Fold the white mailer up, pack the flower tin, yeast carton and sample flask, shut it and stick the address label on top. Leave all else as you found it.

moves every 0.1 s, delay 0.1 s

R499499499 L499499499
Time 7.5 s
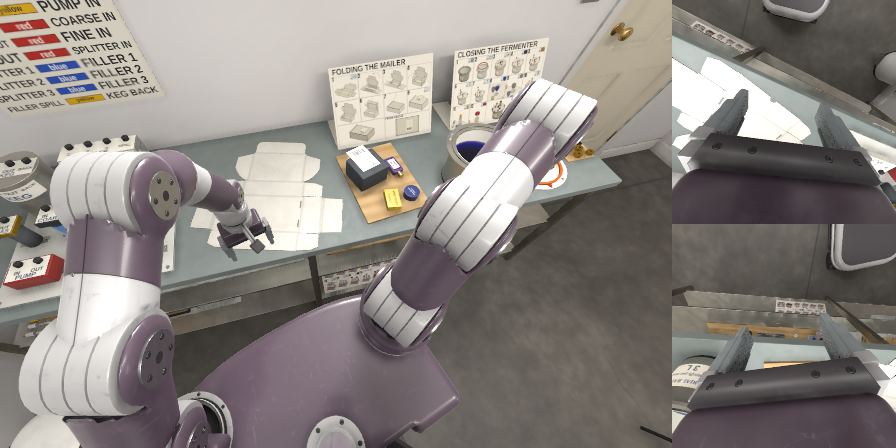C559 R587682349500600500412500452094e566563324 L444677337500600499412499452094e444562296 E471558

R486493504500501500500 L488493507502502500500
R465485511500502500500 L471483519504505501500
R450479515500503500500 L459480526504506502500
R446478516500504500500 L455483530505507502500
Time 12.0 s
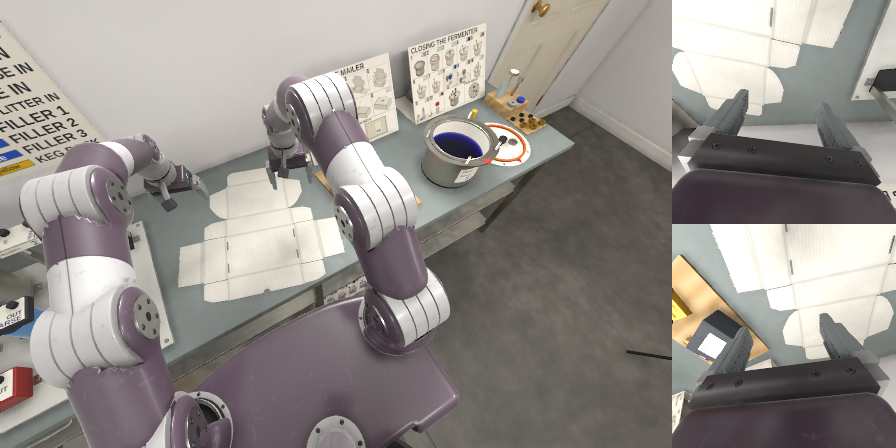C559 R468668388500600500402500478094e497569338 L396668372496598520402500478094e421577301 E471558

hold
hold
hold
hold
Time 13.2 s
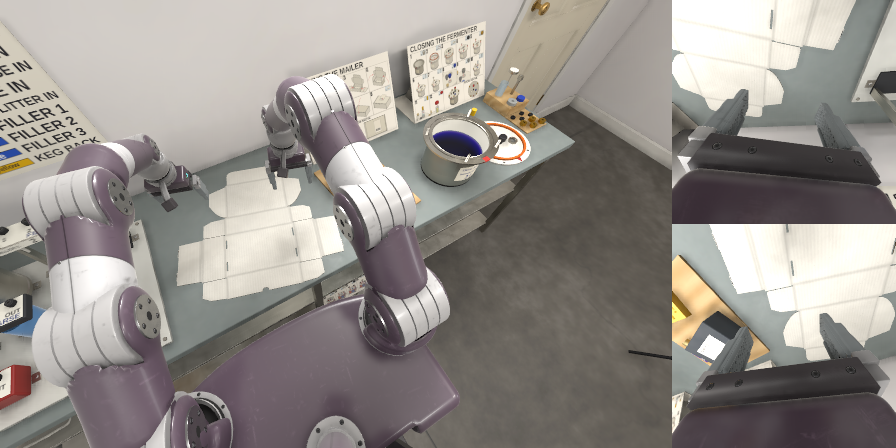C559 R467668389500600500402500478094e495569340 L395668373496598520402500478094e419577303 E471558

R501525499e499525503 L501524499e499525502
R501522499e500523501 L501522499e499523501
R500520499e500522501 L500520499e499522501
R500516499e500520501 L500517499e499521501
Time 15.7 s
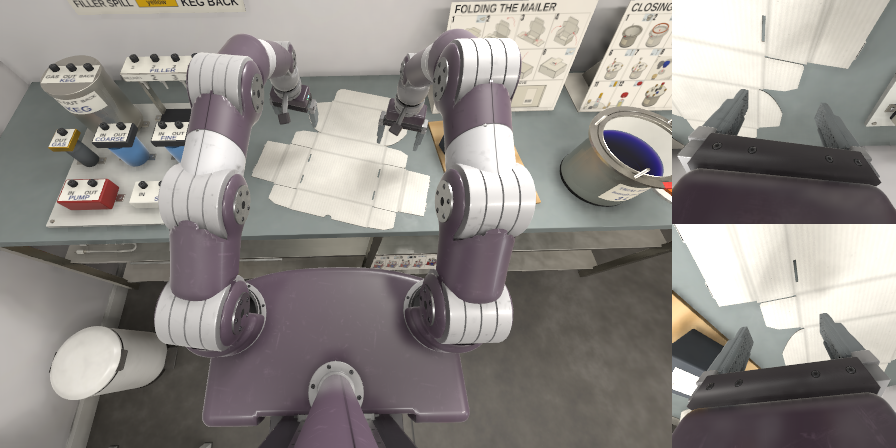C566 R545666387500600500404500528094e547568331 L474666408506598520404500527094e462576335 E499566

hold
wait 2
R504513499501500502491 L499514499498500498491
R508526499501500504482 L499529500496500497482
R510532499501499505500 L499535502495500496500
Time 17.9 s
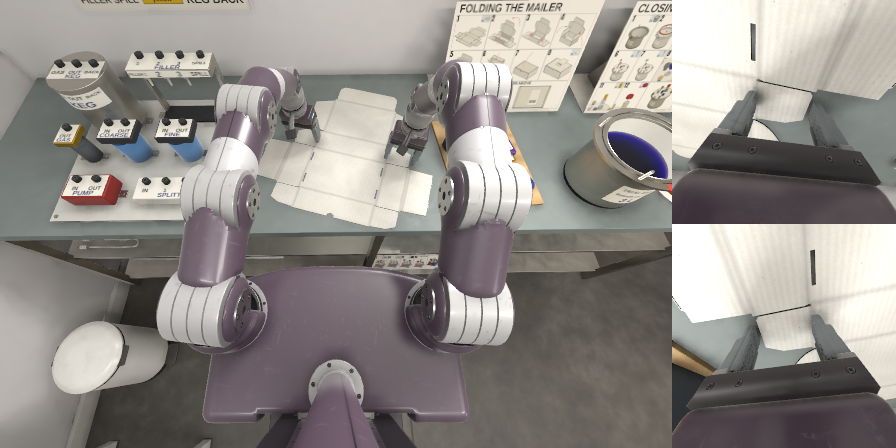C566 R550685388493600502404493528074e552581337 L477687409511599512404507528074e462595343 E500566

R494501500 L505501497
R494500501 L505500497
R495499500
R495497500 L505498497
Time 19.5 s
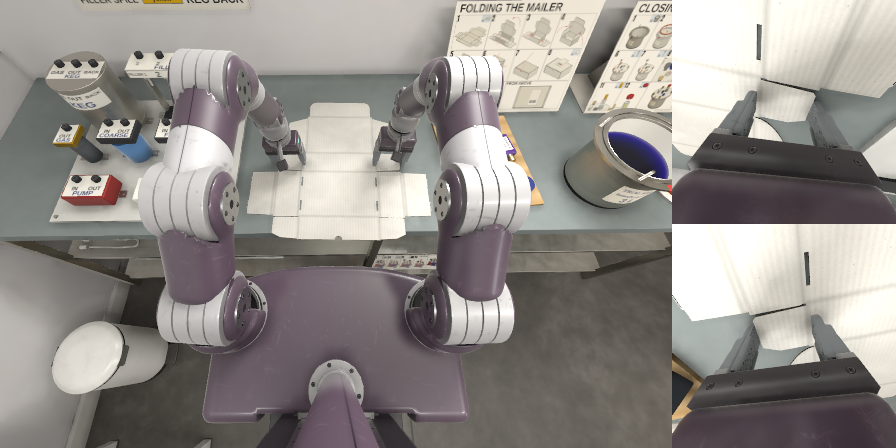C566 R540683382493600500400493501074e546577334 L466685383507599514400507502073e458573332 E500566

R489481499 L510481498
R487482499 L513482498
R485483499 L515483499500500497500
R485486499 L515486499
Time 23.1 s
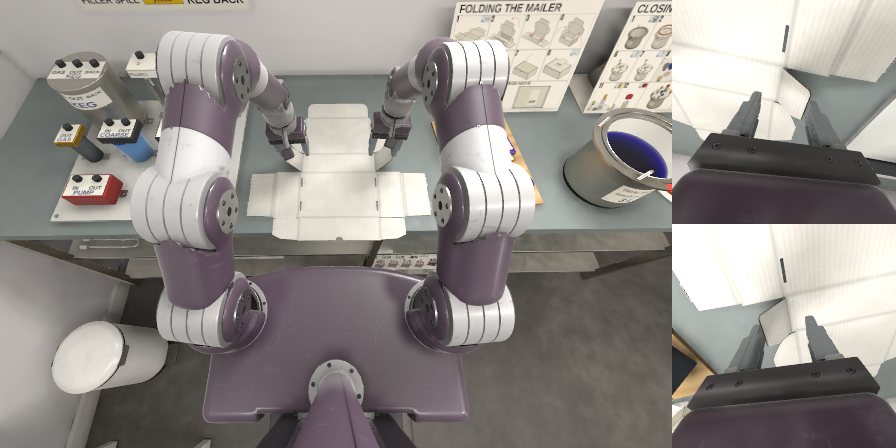C566 R534671383493600501400493500058e542569331 L471672383507599514400507501060e461564328 E500566

L504505499500499497497
L504505499
hold
L504506499500500498500
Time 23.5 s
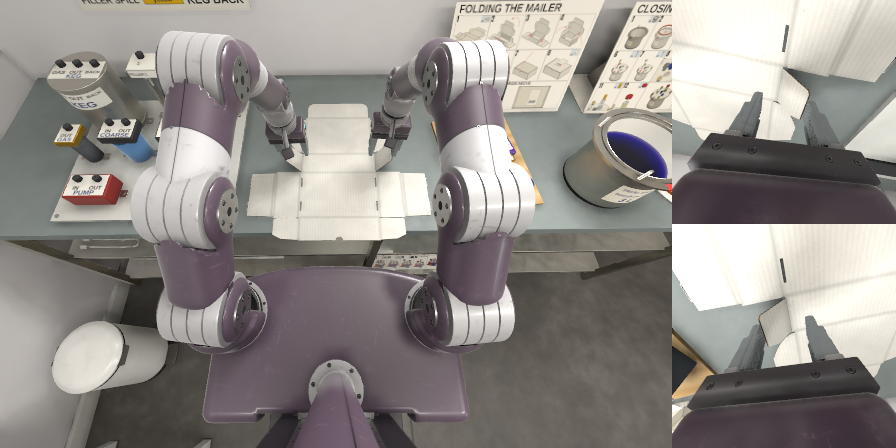C566 R534671383493600501400493500058e542569331 L471672383507599514400507501058e461564328 E500566

hold
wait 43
R497505499499500502497
hold
hold
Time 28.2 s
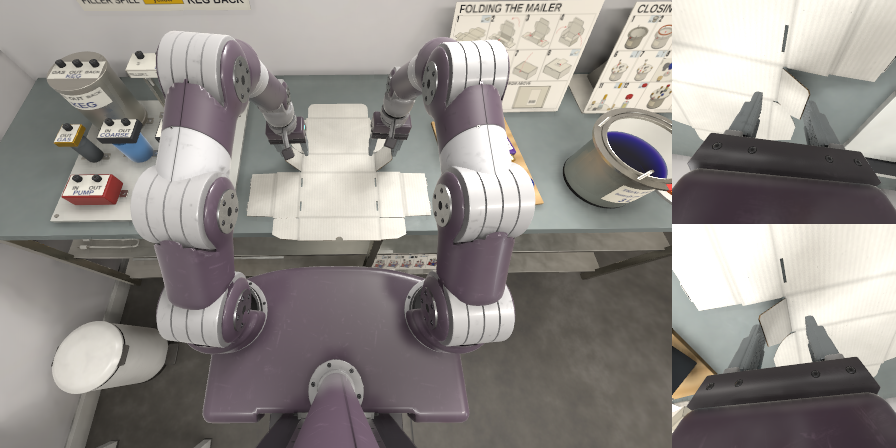C566 R534671383494600500400494500057e542569331 L471672383506599514400506501058e461564328 E500566

R496505499500500503497
hold
hold
R497506499499500502497
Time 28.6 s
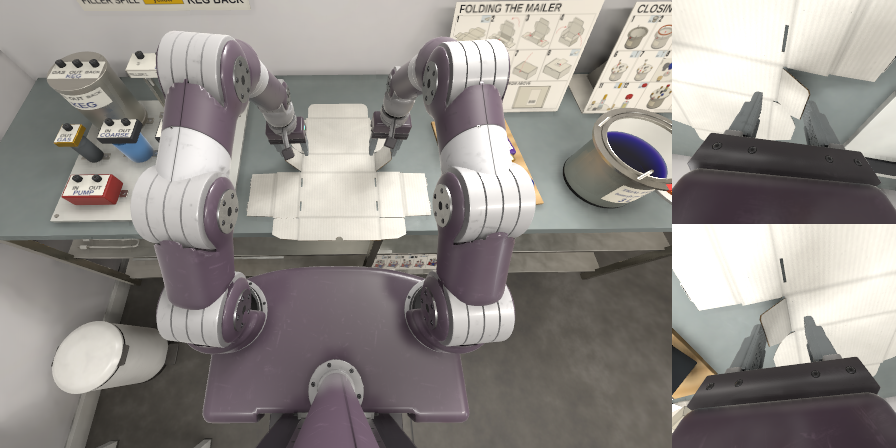C566 R534670383493600501400493500055e542569331 L471672383507599514400506501058e461564328 E500566

hold
R496506499499500503497
hold
hold
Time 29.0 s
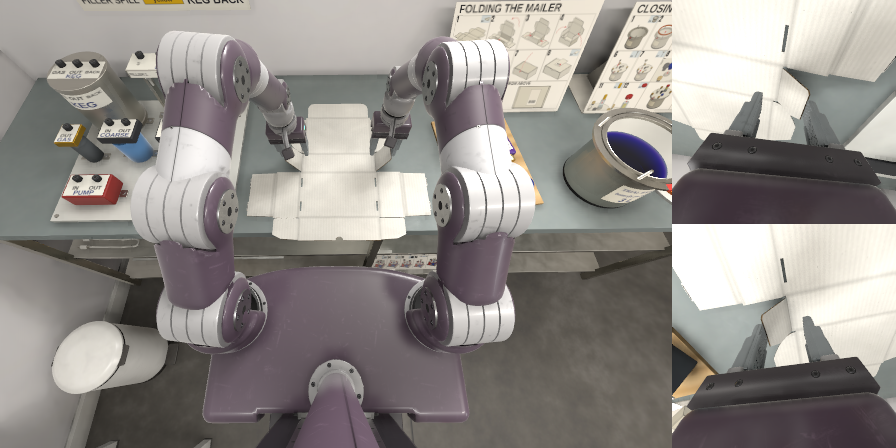C566 R534670384493600500400493500052e542569331 L471672383507599514400506501058e461564328 E500566

hold
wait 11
R509504500502500507519 L491504499494501493512
R522504500503500512515 L478505499489501488508
R525509501502500514500 L475510501492501485500
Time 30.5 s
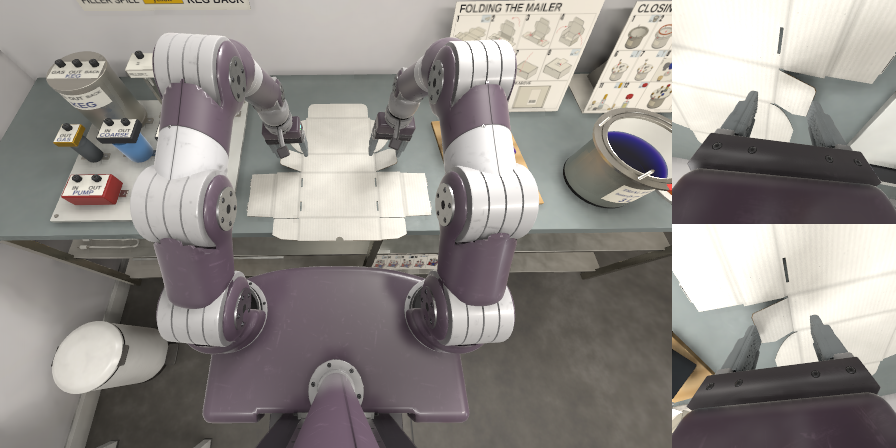C566 R537671383488599502401488500071e544568330 L468673382512599508401512501070e459565328 E500566

R521518498501500514493 L479518499498501485496
R512522498501500513500 L488523498500500487500
R502521498500500511500 L498521499501500490500
R493513499500500508500 L507513499501500492500
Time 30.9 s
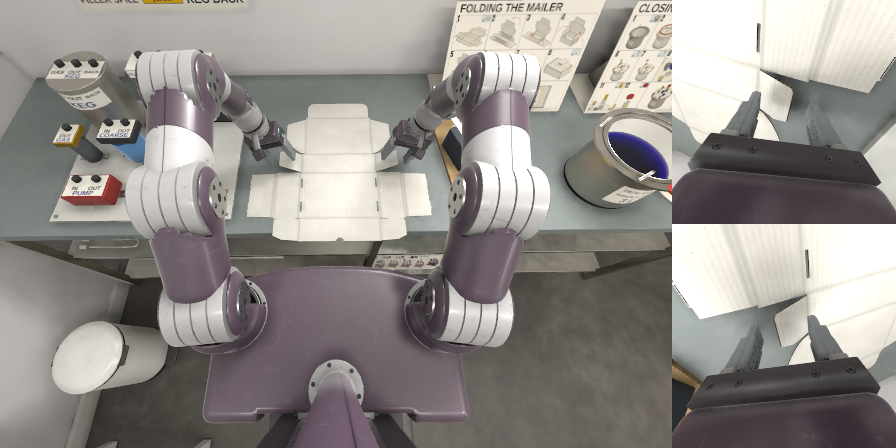C566 R544679383468595503405468500064e556574332 L461682382532595503405532501063e447574333 E500566

R486503499501501507497 L513502499500500493497
R486492498500501508500 L513492498500500492500
R488485498500500508495 L512485498501500492495
R488482500502500503500 L512482499502499497500
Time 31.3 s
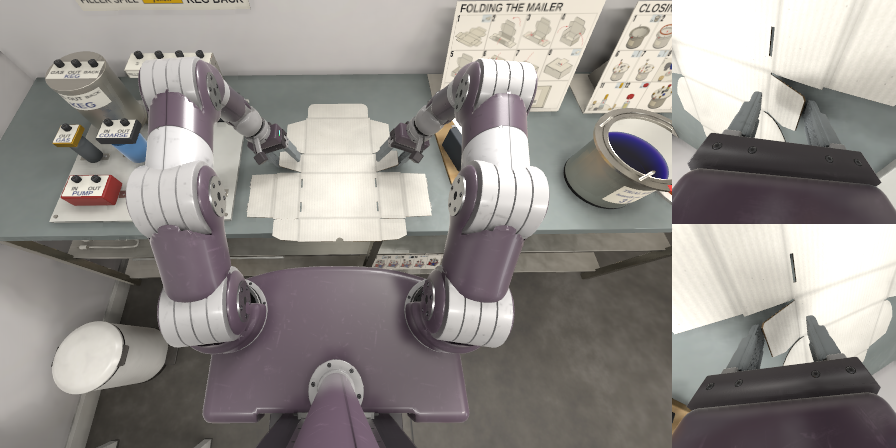C566 R539679383458590503409458500056e557578333 L466682382543590503410543501055e446577334 E500566

R486483500503501498492 L514483500503498501492
R482486499502501498500 L519486499502499502500
R478489499501501500490 L522489499501500501491
R476495500 L524495499
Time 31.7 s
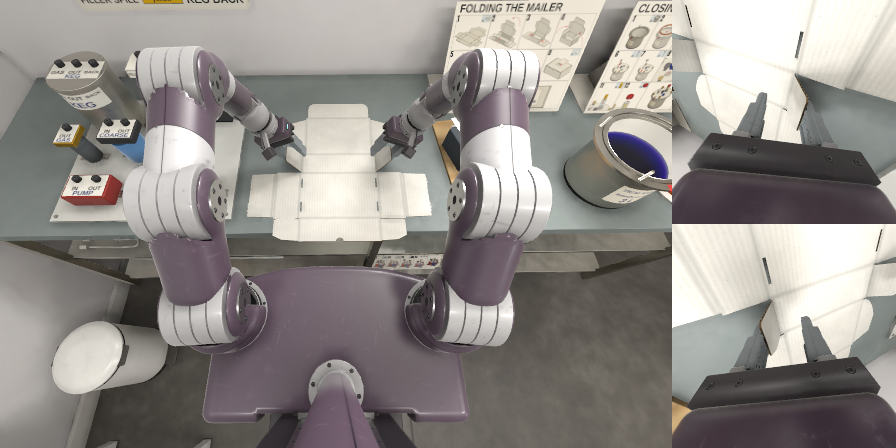C566 R532673383458591507409458500038e554572331 L473675382542590507409542501038e449571332 E500566

R476502500500500500492 L525502499500500499492
R478508499 L523508499
R480512499500500500495 L519512500500500500495
R485515499 L515514499
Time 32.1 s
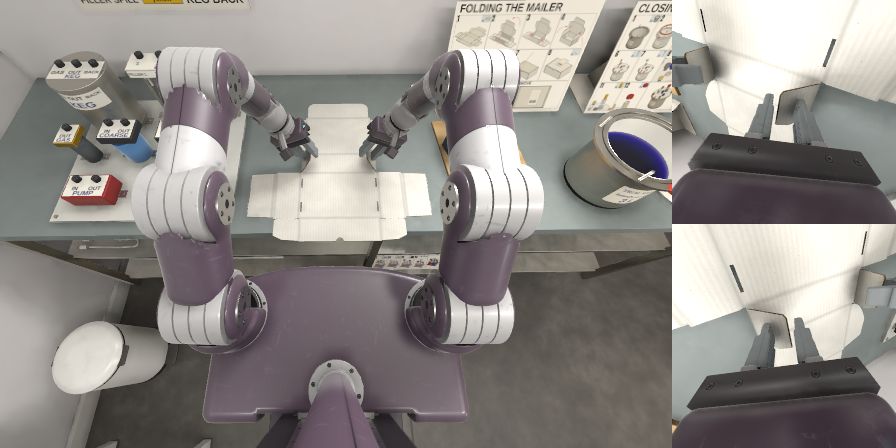C566 R522675383458591507409458500025e548572331 L483677382542590507409542501025e455571332 E500566

R489515499 L511515499
R493515499 L507517499
R495516499 L503517499
R498509500501500501500 L501510499
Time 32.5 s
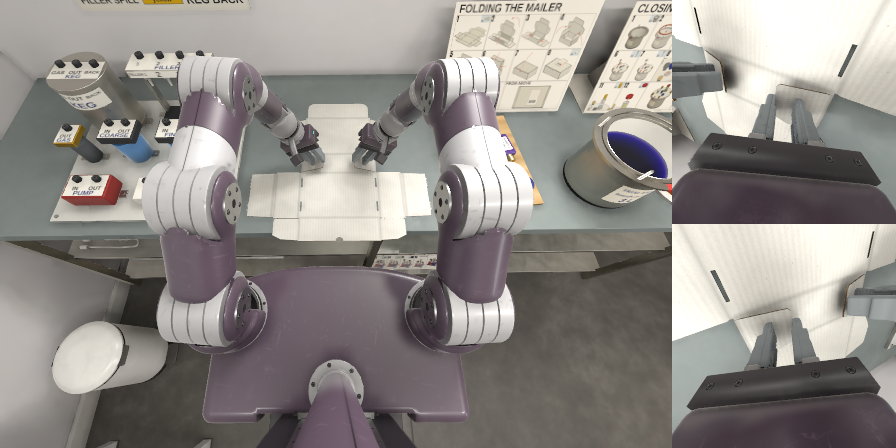C566 R517681383459591506409458500025e544577334 L487683382542591506409542501025e459576334 E500566

R500498499501500500500 L500499499
R503478499501500496500 L497480498500500504500
R507456499501499491503 L493459497500500508500
R509447493501497489500 L493450494500500510500
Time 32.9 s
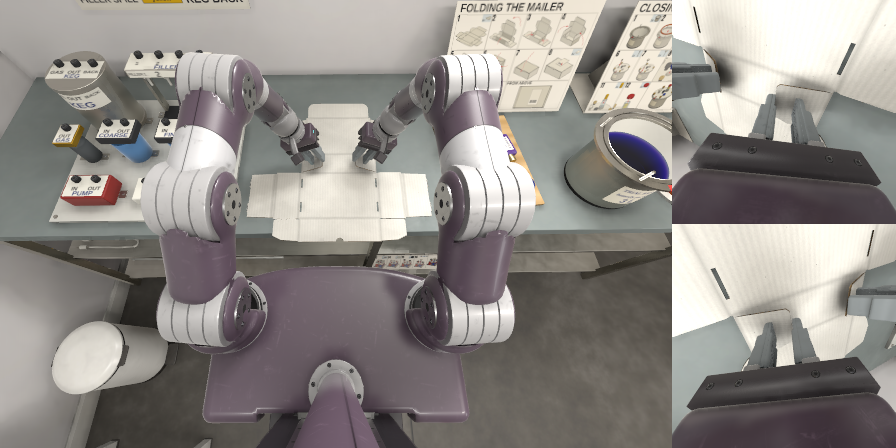C567 R518676382462592507407462500026e544575331 L487679381538592506408538501025e459574332 E500566

R511453485501491488516 L495454489500500511522
R515472469501475487500 L502473476497501514500
R517491453501459487516 L510493462495501516526
R517501445501452487500 L514509458495501516500
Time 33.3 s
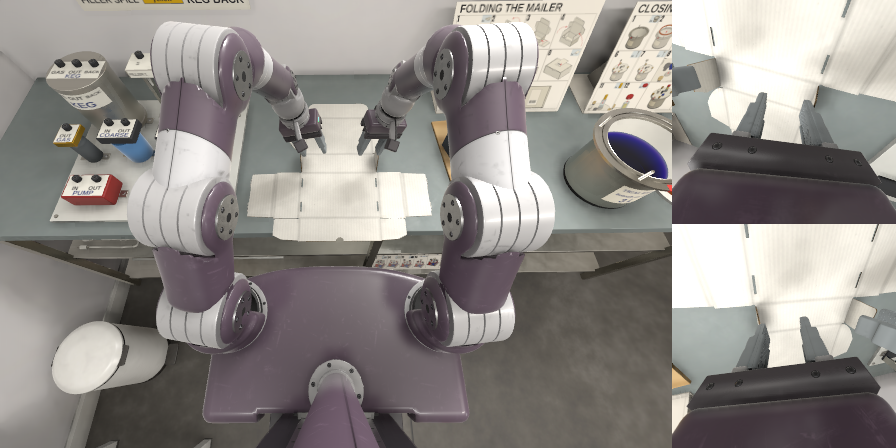C566 R523660373478598502406480473058e542559322 L487664375521598504402521501062e463559324 E500566

R514504443502451487503 L515520461496500514522
R505509444503450490500 L514531471498500511500
R496515444502450493503 L512539481499500508500
R491519445502450495500 L508539491500500504500
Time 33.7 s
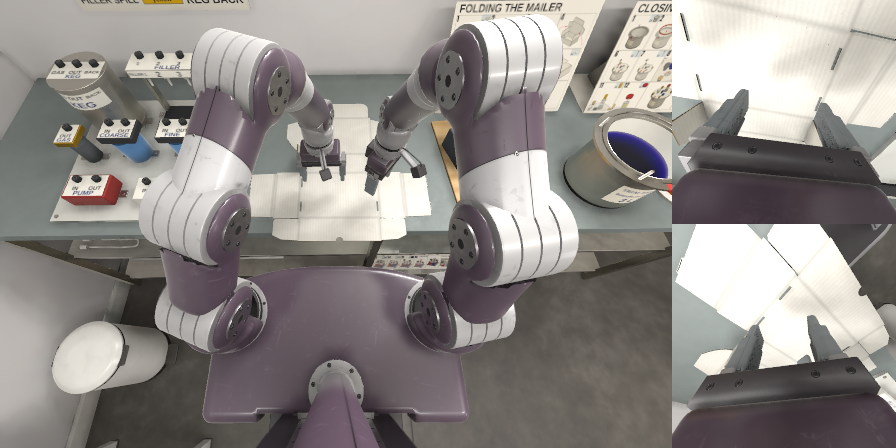C566 R527664349496600498448496415066e539551312 L493675360501600500400501501094e474560320 E500566

R489520447503453496500 L504535497500500502500
R490518457507472499500 L501525499
R492517466511490504500 L500518499
R496515479514499508500 L500513499
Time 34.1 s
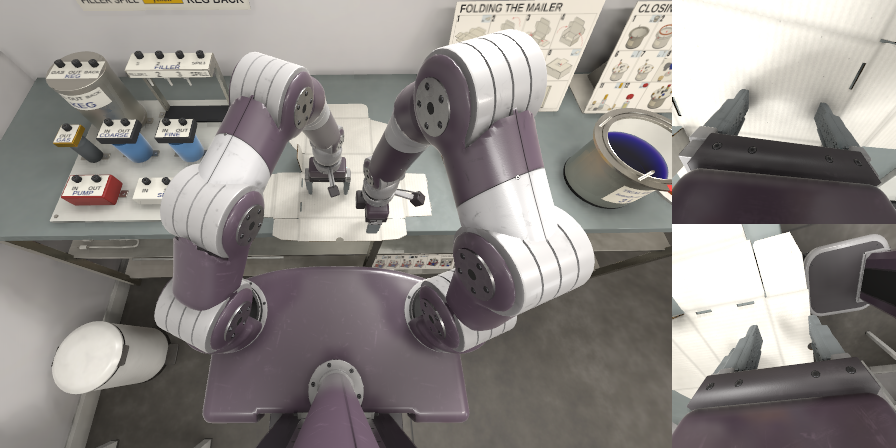C566 R523673329500600507500507400066e532550304 L495687359499600500400499501093e480570325 E500566

R498514490516502511500
R500515497516503513500e514520478 Le502508504
R502515500515503515500e510520501
R502510500511503512500e505515512
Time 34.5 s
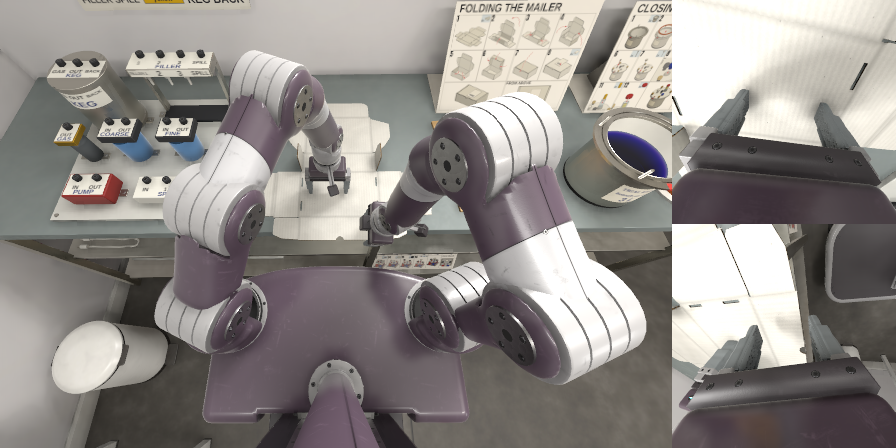C566 R522679326483594530495530405066e537557294 L495687360500600500400500501093e480569327 E500566

R501503501505502505500e501506507
hold
hold
R501500501
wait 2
R501500502
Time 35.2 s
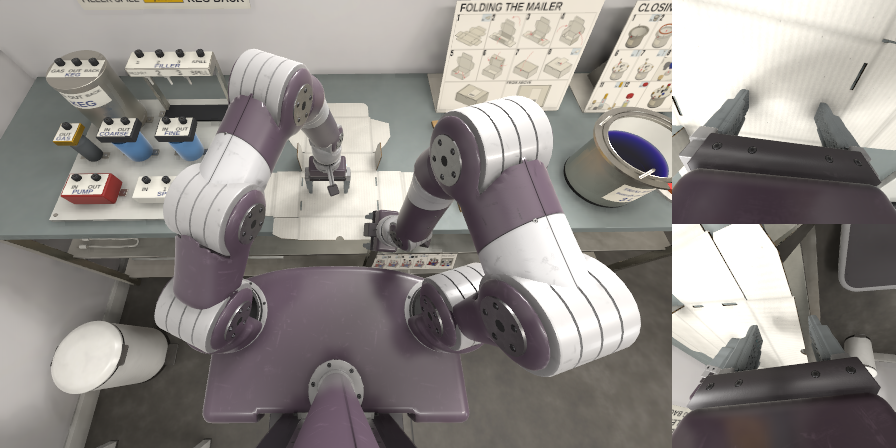C566 R523681325477590537491536407066e538560297 L495686360499600500400499501093e480569327 E500566

hold
R501500502
hold
hold
R503509506502501502500
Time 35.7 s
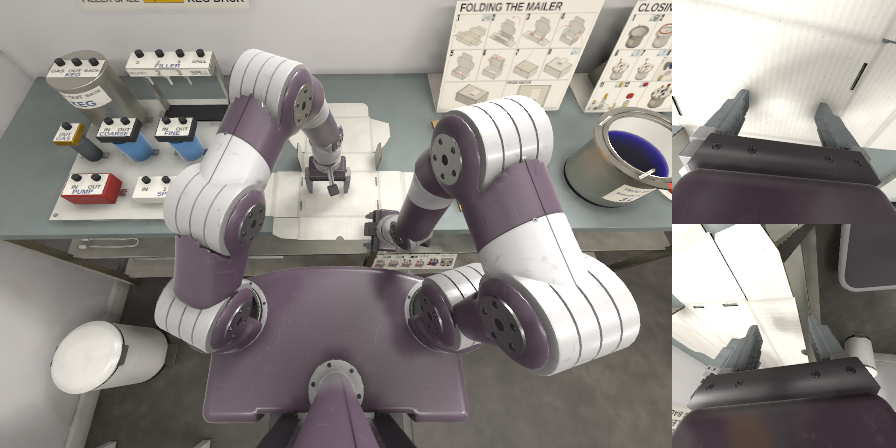C566 R523681325477590537491536407066e538560297 L495686360499600500400499501093e480569327 E500566

R505516511503501503500e502519523
R504509512502501501500
R502498511501501499500
R500490507
